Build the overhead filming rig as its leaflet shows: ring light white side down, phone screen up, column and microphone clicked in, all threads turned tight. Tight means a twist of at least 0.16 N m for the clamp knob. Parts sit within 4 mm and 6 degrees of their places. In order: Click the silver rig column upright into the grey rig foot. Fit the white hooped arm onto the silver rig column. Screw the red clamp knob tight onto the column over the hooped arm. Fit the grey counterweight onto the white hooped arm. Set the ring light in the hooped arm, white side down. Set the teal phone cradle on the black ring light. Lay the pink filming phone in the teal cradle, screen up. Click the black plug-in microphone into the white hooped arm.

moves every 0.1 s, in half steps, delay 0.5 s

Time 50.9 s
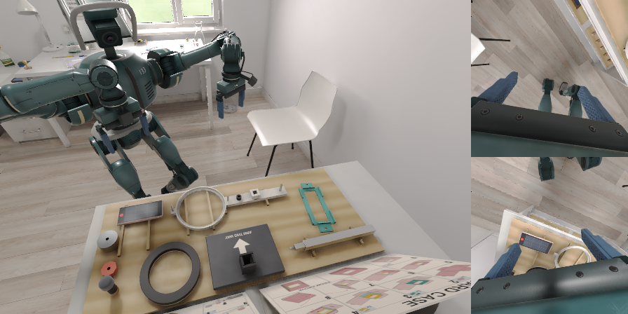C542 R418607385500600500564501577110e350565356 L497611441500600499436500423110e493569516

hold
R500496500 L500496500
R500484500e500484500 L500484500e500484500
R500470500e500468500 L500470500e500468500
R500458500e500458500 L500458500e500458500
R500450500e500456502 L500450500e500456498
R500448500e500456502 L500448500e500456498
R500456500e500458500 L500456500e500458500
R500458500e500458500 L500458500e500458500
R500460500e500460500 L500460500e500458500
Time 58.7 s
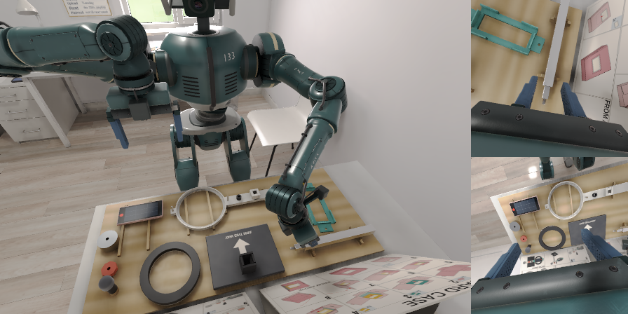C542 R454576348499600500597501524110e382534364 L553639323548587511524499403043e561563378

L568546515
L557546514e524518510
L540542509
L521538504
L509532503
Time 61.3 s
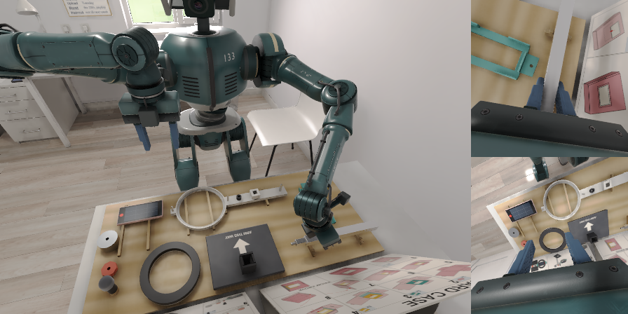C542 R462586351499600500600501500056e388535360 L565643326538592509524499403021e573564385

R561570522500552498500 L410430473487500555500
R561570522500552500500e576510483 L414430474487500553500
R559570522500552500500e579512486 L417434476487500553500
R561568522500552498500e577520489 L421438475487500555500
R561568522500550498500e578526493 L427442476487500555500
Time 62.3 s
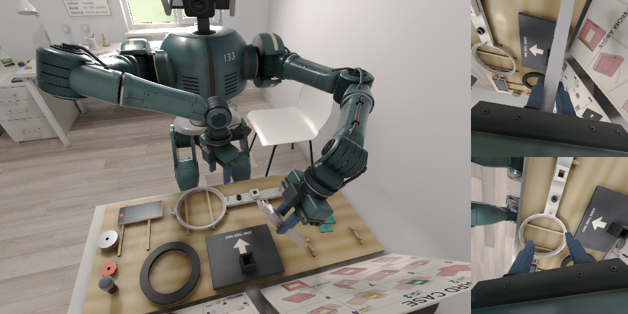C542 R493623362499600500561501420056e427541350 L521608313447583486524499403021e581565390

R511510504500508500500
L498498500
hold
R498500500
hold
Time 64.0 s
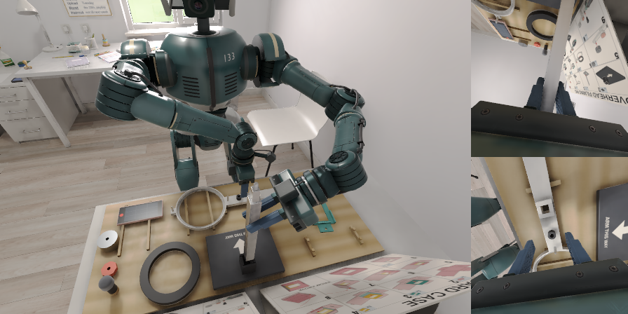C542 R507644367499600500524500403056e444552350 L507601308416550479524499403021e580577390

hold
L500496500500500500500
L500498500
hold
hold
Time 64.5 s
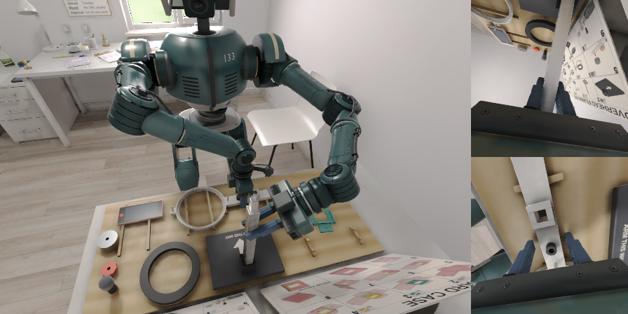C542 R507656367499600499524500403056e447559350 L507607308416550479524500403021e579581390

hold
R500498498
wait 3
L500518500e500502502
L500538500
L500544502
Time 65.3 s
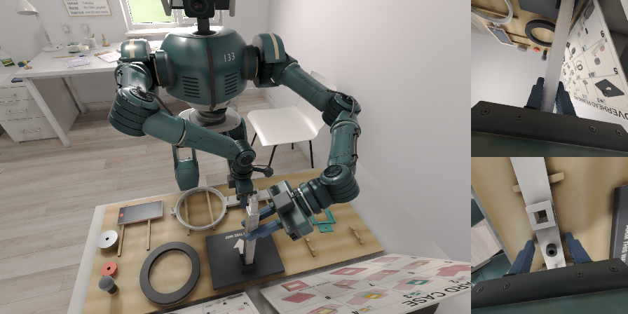C542 R507655366499600499523499403056e447559350 L507607308416550479524500403021e579581390

L500536502
L500528500
L498524500
L500532500
L500540500
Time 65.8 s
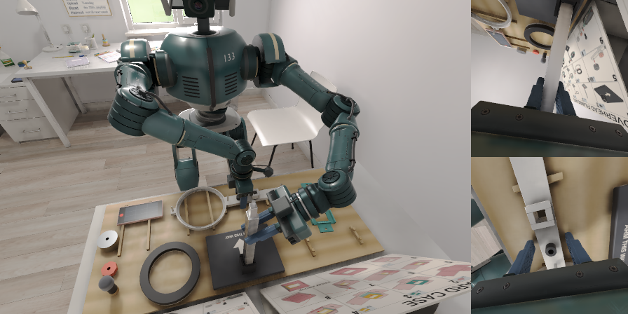C542 R507655366499600499523499403056e447559350 L507613308416550479524500403021e578583391

L500542502
L498540502
hold
hold
L500518502
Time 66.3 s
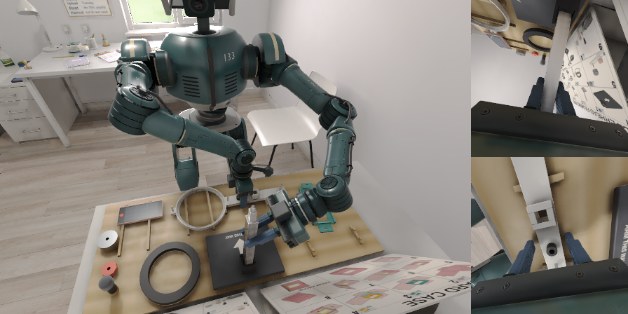C542 R507655367499600499523499403056e447559350 L507615308415548478524499403021e578585391

L500500502
L500496502
hold
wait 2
R500500500500500500460 L500494502502500498540
R500500500500500500460 L500494502502500498540
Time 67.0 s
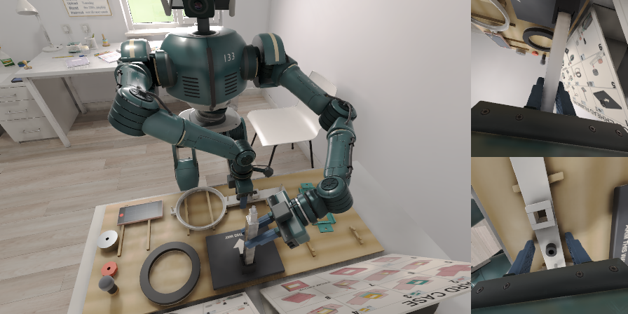C542 R507656366499600499523499403056e447559350 L507615308415548479524499403021e578585391

R500500502500500500460 L500496502502500498540
R500502500500500500460 L502504500502500498540
R500502500 L500502500500500498540
L500502500500500500540
L500502500500500500538
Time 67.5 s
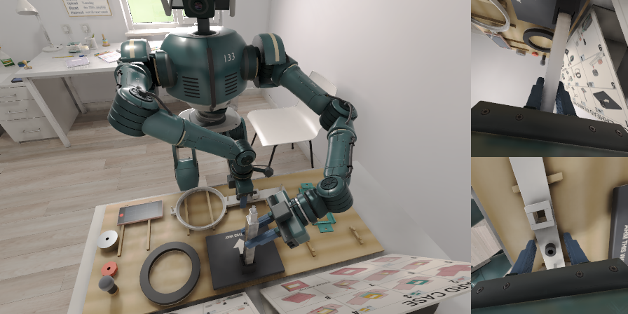C542 R507655366499600499523499403042e447559350 L507614308415549479524500403031e578585391

hold
L500500500
hold
hold
hold
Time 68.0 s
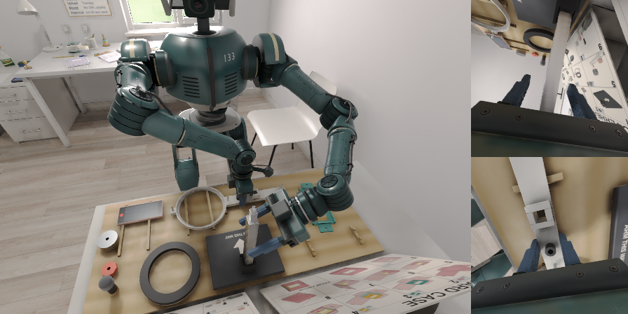C542 R507655366499600499523499403035e447559350 L507615308416550479524500403076e578585391

L504498501
L527484505
L553472513500504498500e527478514
L575474524498522488500e517466503
R500498500 L586484530496540474500e498460486
R500472500 L589492531494552466500e479454473
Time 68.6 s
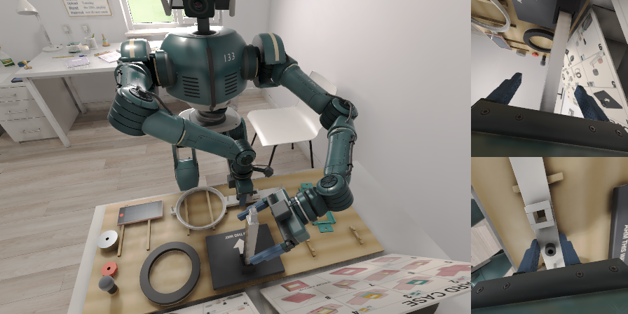C542 R507655366499600499523499403035e447559350 L507615308416550479524499403096e579584391

R501442496500502498500 L587498534494558463500
R505422483500516498500 L587500534491562461500
R507414468500532500500e480448503 L591502531489562461500
R509412456500544500500e481450505 L593500531486562464500
R510416452500548500500e483456507 L594498528482562467500
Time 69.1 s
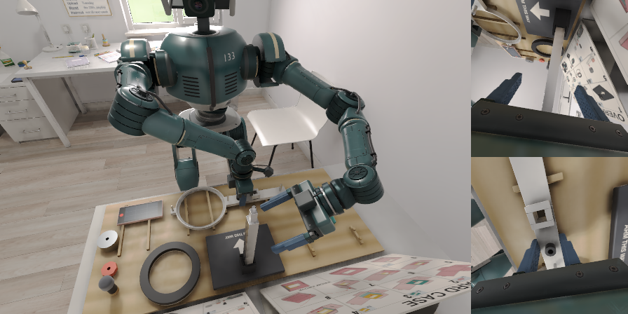C542 R507655367499600499523500403035e446558350 L524609314420560494504495400096e581576391

R510418450500550500500 L594498526478562467500
R512416449500550500500 L593498522474562470500
R512418449500550500500 L593498520471562475500e550476540
R510418450500548500500 L591498519468560477500e559474547
R510418450500548500500 L588496517468560479500
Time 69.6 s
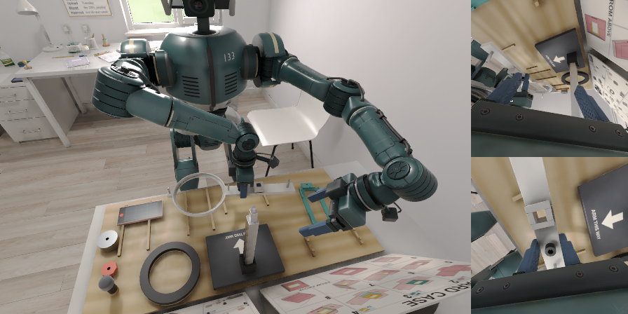C542 R508633359500600499498499400035e441545351 L548609322451584523449493415096e574565385

R510418450498550500500 L582496516468558481500
R510418450498550500500 L565494511473548486500
R510424452500550500500 L548498508482534489500
R508432452500550500500 L525500504491518493500
R506440454498548500500 L508500501
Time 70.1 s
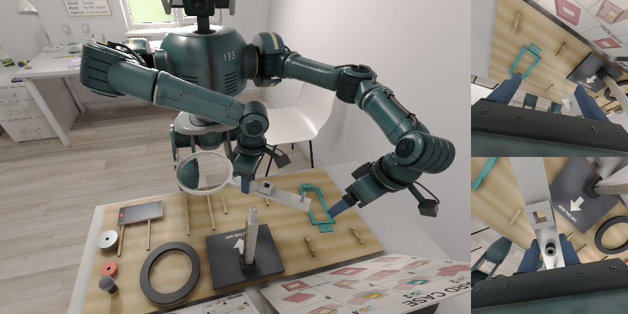C542 R511611346499600500453500412035e439537354 L573609328487598515409494458096e588559396

R507450456498548500500
R507456458500546500500
R504468467500538500500e524494512
R502480477498528500500
R502490487498516498500
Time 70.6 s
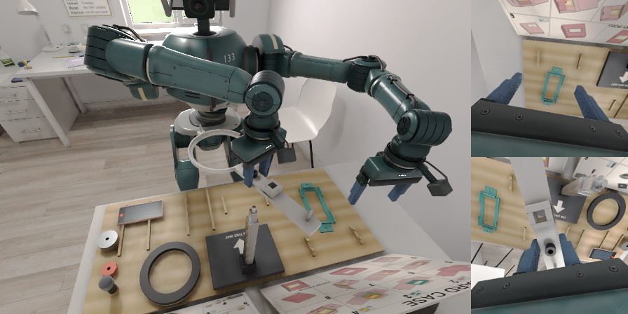C542 R514590333499600500418499443035e444531358 L587608331500600500400500491096e595559405

hold
R500498500500500500500
hold
R500498500
hold
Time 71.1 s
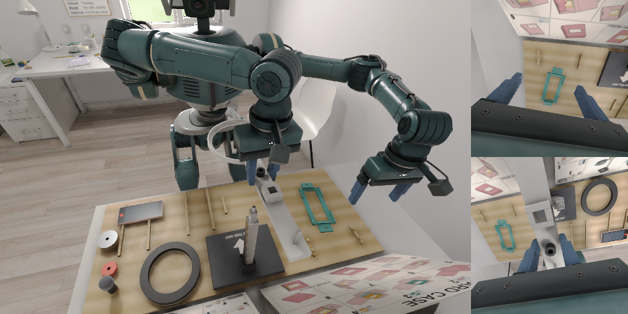C542 R515581324499600500403499475035e450530360 L587608331500600500400500490096e595558405

hold
R500500500
R500502500 L502500500
hold
hold
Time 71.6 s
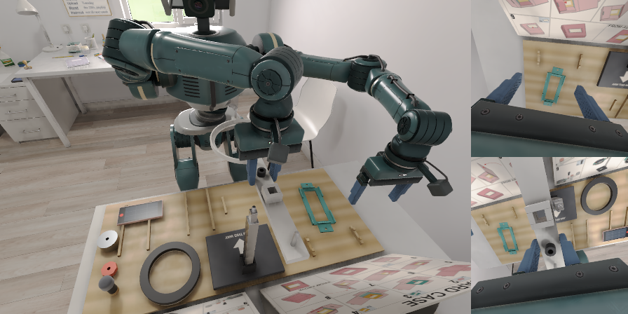C542 R515581324499600500403499476035e450530360 L587608331500600500400500490096e595558405

hold
R477500498
R459504495502500500500
R461510497
R475518498
R490524500 L500500500
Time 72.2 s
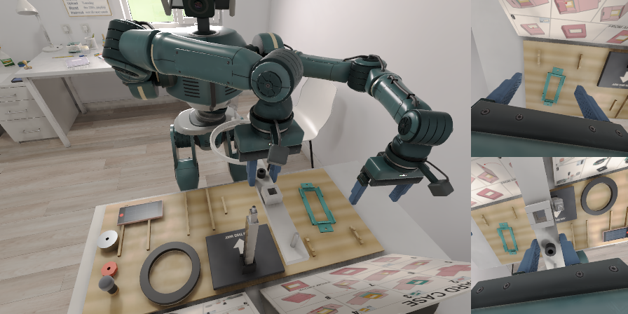C542 R515582324499600500403499476035e450531360 L587608330500600500400500490096e595558405

R498526500
R500522500
R498516500
R500508500
hold
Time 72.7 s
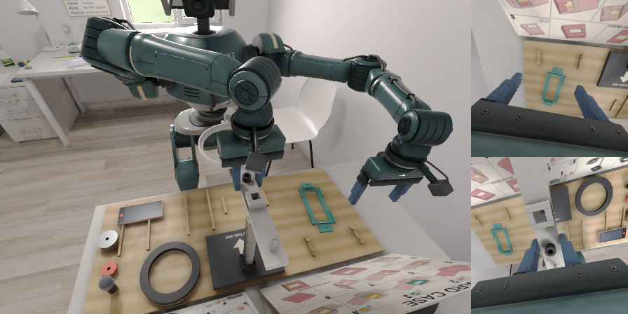C542 R508585323499600501403500476035e441530358 L587608330500600500400500490096e595558405

R500500502
hold
hold
R500512500
R500524500
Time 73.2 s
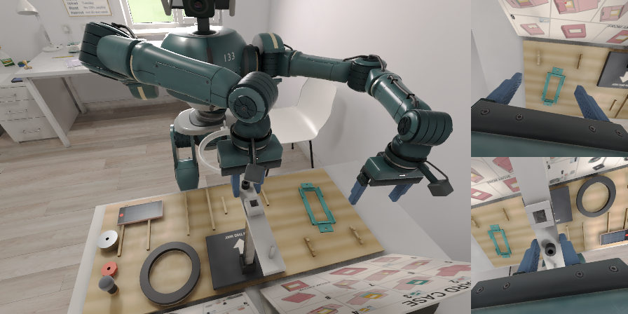C542 R508589323499600501403499476035e441531357 L587608330500600500400500490096e595558405

R498530502
R498526502
R500516502
R500506502
hold
hold
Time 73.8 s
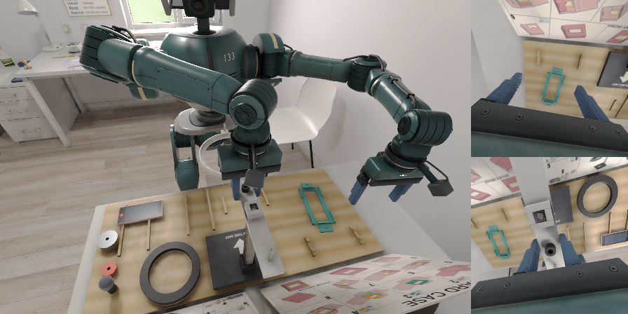C542 R508594323499600500403499476035e441533356 L587608330500600500400500490096e595558405

R500504502502500500521
hold
hold
hold
hold
hold
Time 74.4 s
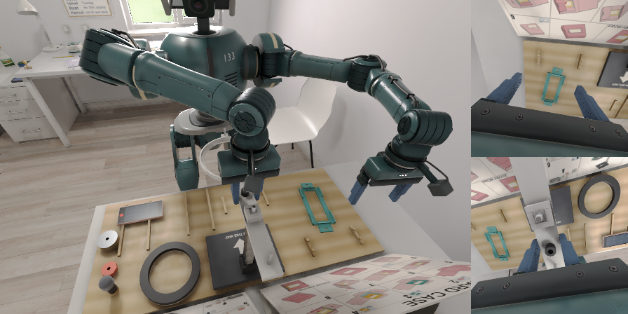C542 R508595323500600500403500476037e441533355 L587608330500600500400500490096e595558405

R496482499500496500500
R491452497500492500500
R466438494500478500500
R431450490500454500500
R408474483500436500500
R402500483500428500500
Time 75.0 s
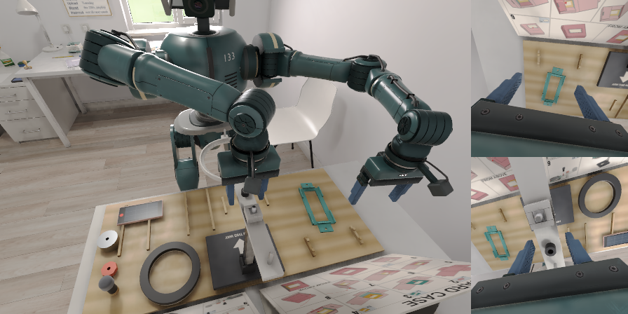C542 R508595323500600501403500475056e440533355 L587608330500600500400500490096e595558405

R406524486500428500500
R410548487500428500500e418522494
R414564486500428502500
R416568486500430502500
R416568486502430500500
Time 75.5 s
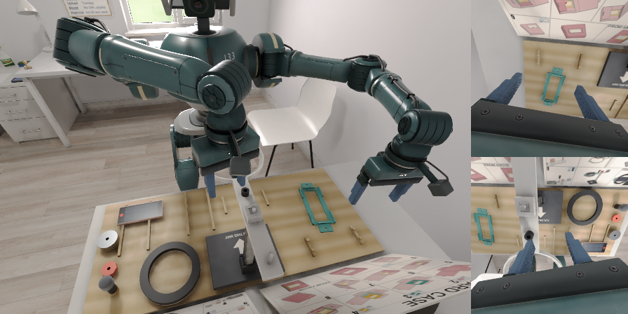C542 R489585320500600500424500436056e423530355 L587608330500600500400500490096e595558405

R416568486502430500500
R415568488500430502500
R417566488500430500500
R416566486500430500500
R416568486500430500500e448532517
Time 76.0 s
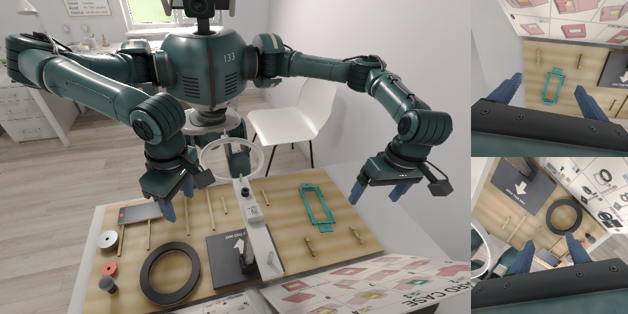C542 R468599316499600500473500404056e402539353 L587608330500600500400500490096e595558405

R415568488500428502500
R417566488500428502500
R416566486500430500500
R416566486500430500500
R425558489500438500500
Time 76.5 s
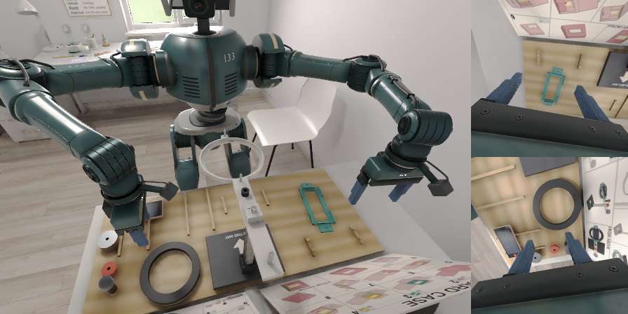C542 R443619311500600500543500410056e385550357 L587608330500600500400500490096e595558405

R441544490500452500500
R462528494500468500500
R485512496
R498502498
hold
